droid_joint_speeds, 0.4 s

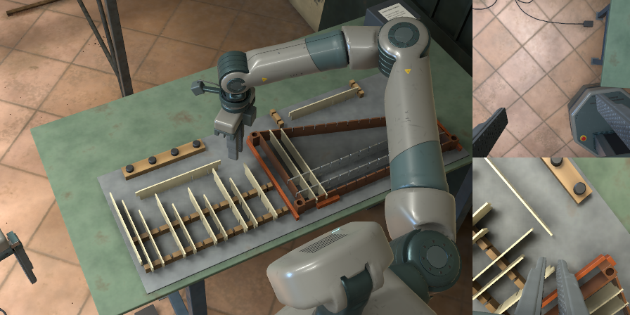R joints 112 42 -115 104 -77 77 28, 598 -247 91, 0 0 -100, 49 -87 0, 16. L joints 129 61 -109 112 -67 97 -130, 505 365 238, 0 0 -100, 0 -100 0, 128. Torso joints 629. Base. Camera -139 324 1257, 49 -38 -79, -61 -79 0

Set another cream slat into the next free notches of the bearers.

[-0.11, -0.33, 0.13, -0.24, 0.03, 0.02, -0.61, 0.88, 0.00, 0.00, 0.00, 0.00, 0.00, 0.00, 0.00, 0.00, 0.000, 0.000, 0.000, 0.000]
